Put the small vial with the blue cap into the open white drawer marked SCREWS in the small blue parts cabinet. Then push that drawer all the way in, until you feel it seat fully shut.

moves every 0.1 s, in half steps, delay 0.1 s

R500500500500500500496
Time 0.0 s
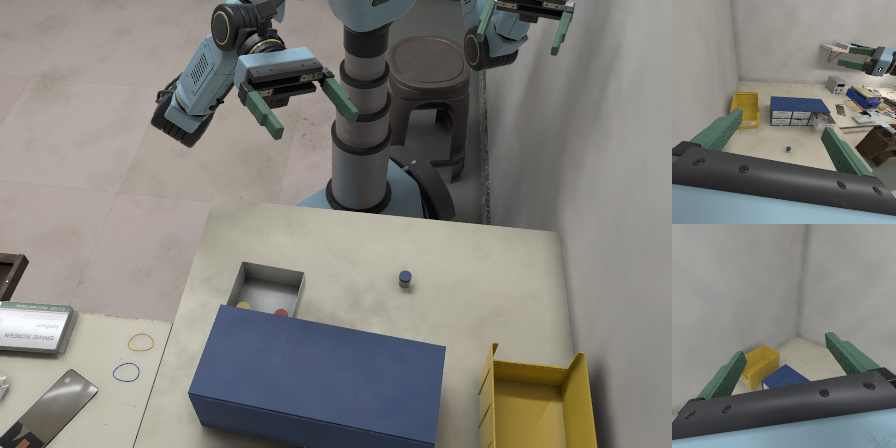C552 R494648407553510416420474446110e429704474 L571660468463526411409507540110e584716543

R508520504506500504500
R522550507514500508490
R534578511524500511500
R542598515530500515493
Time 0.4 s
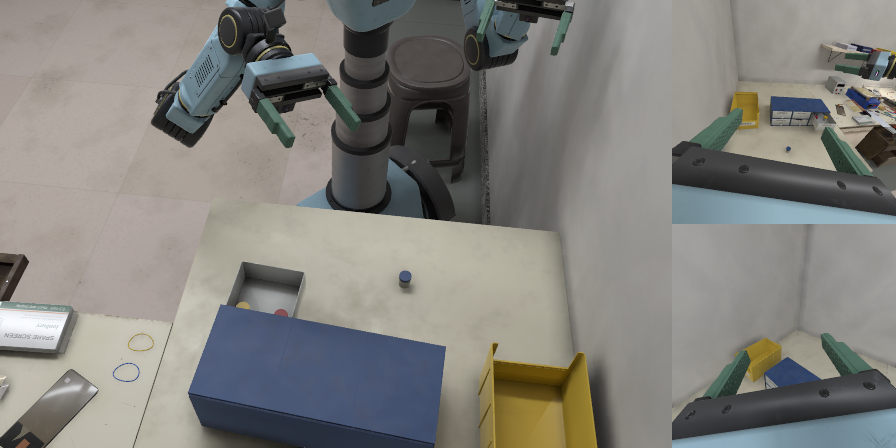C552 R497655408553518417421475444100e429705475 L571660468463526411409507540110e584716543

R546606517532500517500
R546606517532500517494
R545606519534500517500
R545608519534500517493
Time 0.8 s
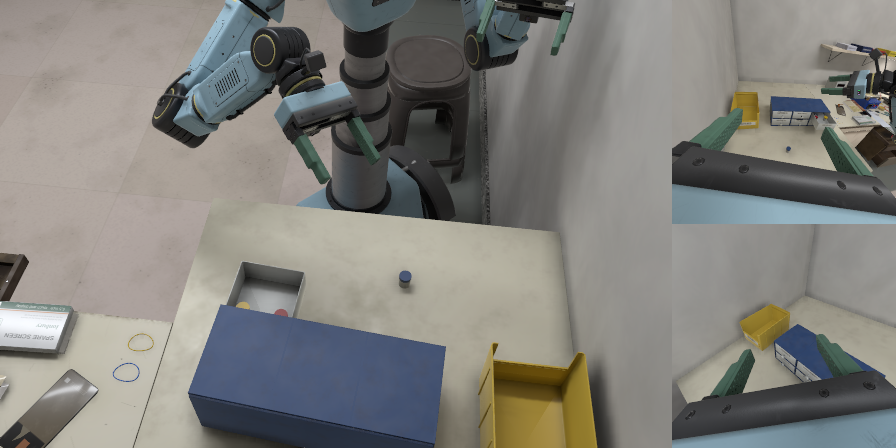C552 R507678412549543424424480439087e429705474 L571660468463526411409507540110e584716543

R545608519534500517500
R545606521534500517493
R543606521534498517500
R543604519532498517494
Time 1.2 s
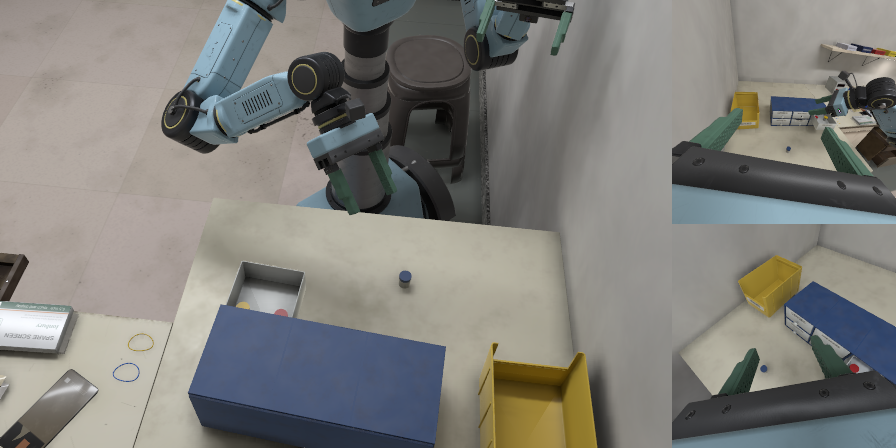C552 R517701417542567438426486434073e434706471 L571660468463526411409507540110e584716543

R541606519532500517500
R539606519534500517493
R536608515534500517500e556528499
R532608513532500517497e556528501
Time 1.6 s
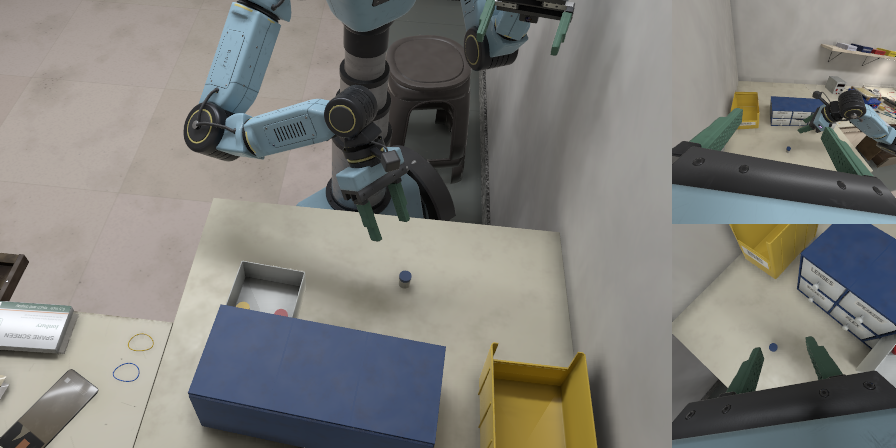C552 R525724421532584457428493431060e444710469 L571660468463526411409507540110e584716543

R526598509530500515500e548522501
R516580504524500511500e536514501
R508550502516500508500
R502520502
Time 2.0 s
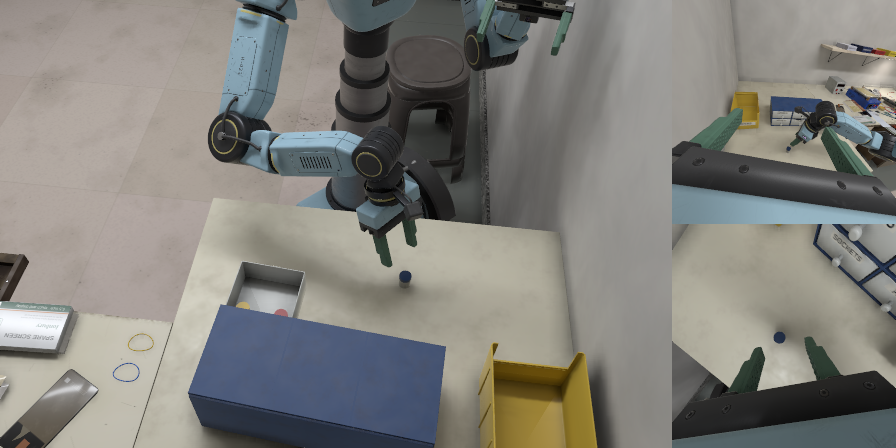C552 R530743423523594476428500430057e454715469 L571660468463526411409507540110e584716543

hold
hold
R500504498
R508528498
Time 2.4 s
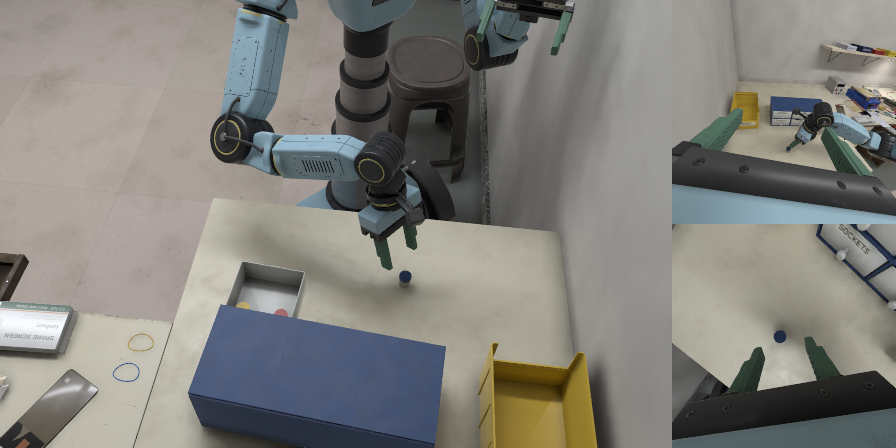C552 R531744423522595477428500430057e456715469 L571660468463526411409507540110e584716543

R516552498
R520568495
R518568494
R512560496
